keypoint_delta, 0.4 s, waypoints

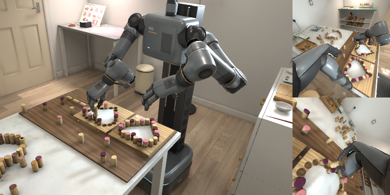R -213 564 923, -22 97 14, -69 -5 -72, 8, tips 16 28 123, 25 60 125, 6 44 63, -13 42 57. L 76 394 737, -2 86 50, 97 -10 22, 96, tips 17 13 122, 29 -106 123, 6 -107 125, -18 -107 121. Base. Camera 675, 3 47 88, 100 -6 0

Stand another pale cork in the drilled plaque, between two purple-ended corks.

R501505497492498496503499508t503510498i499490497m500500500r500499501 L500500500 B500500500
